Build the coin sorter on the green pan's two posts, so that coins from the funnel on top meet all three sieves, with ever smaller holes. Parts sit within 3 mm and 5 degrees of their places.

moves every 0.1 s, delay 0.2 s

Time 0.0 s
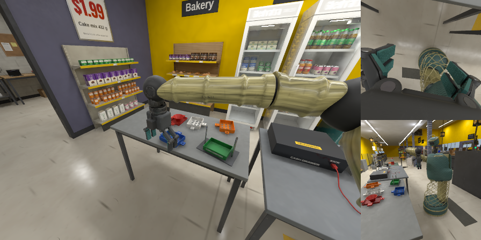C529 R481586350500600500581500441112e593525305 E536529

hold
B500500502
B500500508
B501500517
B502500525
R499500500 B502500533
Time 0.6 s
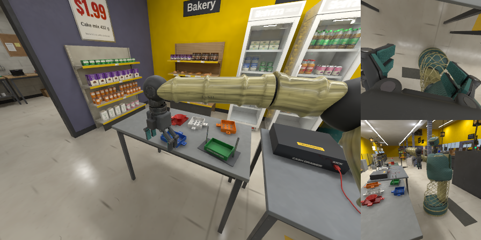C529 R481586350500600500581500441112e593525305 E536529

R499500500 B502500540
B503500547
B503500554
B503500561
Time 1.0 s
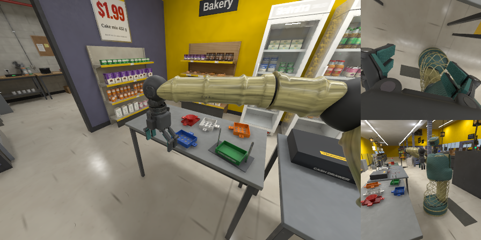C529 R481586350500600500581500441112e594525304 E536529

R498500500 B504500567
B504500571
B504500575
B504500578
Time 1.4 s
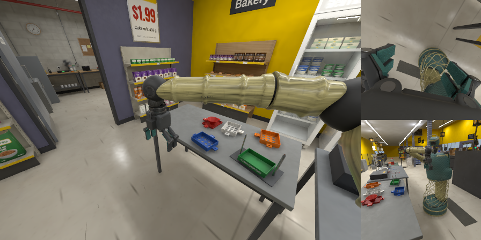C529 R480586350500600500581500441112e595525303 E536529

B505500581
B505500581
B505500583
B505500581
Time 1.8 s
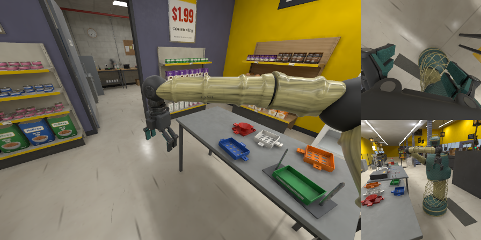C529 R481586350500600500581500441112e595525302 E536529

B505500582
B504500580
B504500577
B504500572
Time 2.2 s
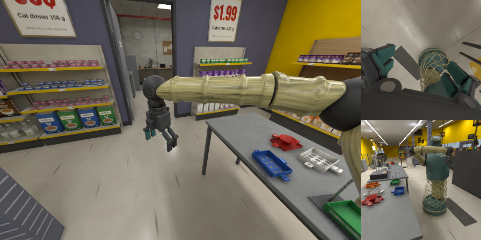C529 R480586350500600500581500441112e595525302 E536529

B504500569
B504500564
R500500499 B504500558
B503500552
